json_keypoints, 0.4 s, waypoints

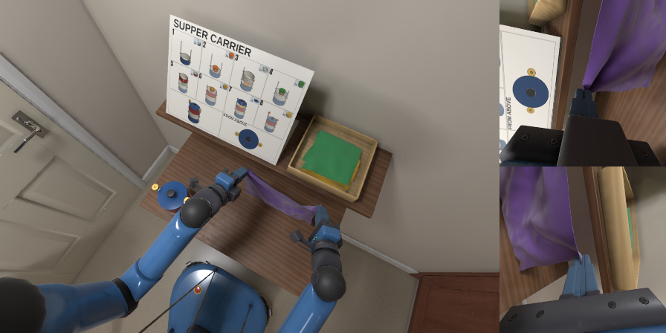R 548 -175 310, 84 25 -49, 50 0 86, 2. L 546 96 312, 85 -13 -51, -51 -1 -86, 2. Base. Camera 293 -51 1037, 36 17 -92, 47 -88 2
{"right": {"points": [447.6, -206.0, 368.7, 542.4, -175.4, 301.0, 553.4, -175.4, 319.8]}, "left": {"points": [444.1, 111.5, 372.5, 540.8, 96.3, 302.3, 552.0, 96.4, 321.0]}, "base": [0.0, 0.0, 0.000]}

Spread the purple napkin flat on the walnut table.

{"right": {"points": [457.4, -206.4, 354.5, 553.8, -175.9, 289.0, 564.8, -175.9, 309.1]}, "left": {"points": [453.9, 113.6, 358.6, 551.9, 96.4, 290.6, 563.3, 96.7, 310.9]}, "base": [0.1, 0.0, 0.000]}
